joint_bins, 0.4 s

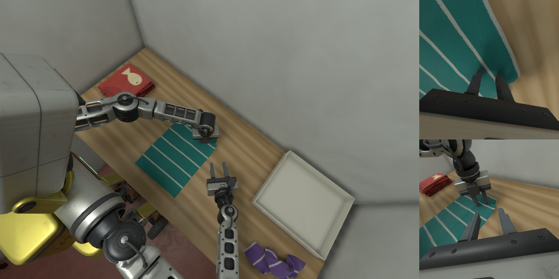R joints 71 95 -102 124 -15 11 -97, 402 -263 894, 64 64 -42, 71 -71 -1, 40. L joints 77 -20 -93 38 -98 81 104, 480 -130 798, 0 0 -100, 71 -71 0, 30. Torso joints 363. Base. Camera 216 -298 1653, 31 17 -94, 64 -77 8

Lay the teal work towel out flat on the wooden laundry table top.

128 128 128 128 128 128 128 93 127 128 127 127 128 127 127 70 128 128 128 128
